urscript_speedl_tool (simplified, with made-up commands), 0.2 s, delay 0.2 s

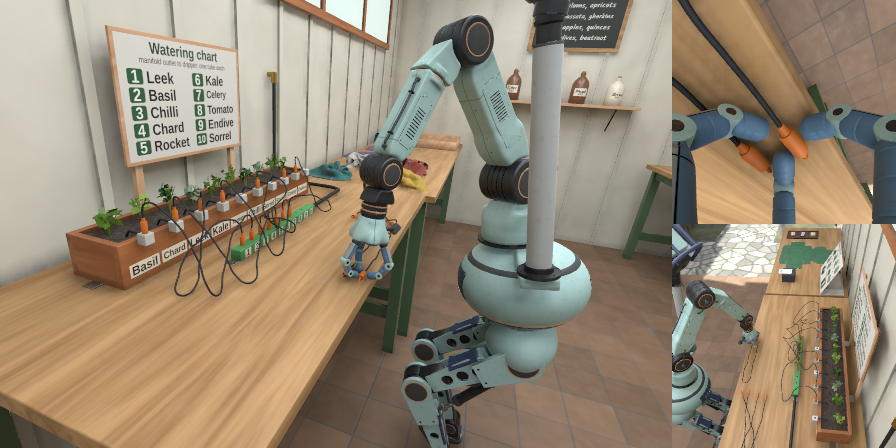R 83 418 774, -11 99 -11, 15 -10 -98, 28, tips 0 -21 131, 19 11 132, -19 11 133. Base. Camera 418, 2 35 94, 100 -6 0

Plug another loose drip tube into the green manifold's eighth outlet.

speedl(in_tool([-0.001, 0.002, -0.002, 0.01, 0.00, 0.00]), a=5)
rq_move(222)
set_thumb([0.000, 0.000, 0.000])
set_index([-0.007, -0.006, -0.004])
set_middle([0.003, -0.006, 0.000])
set_base([0.000, 0.000, 0.00])
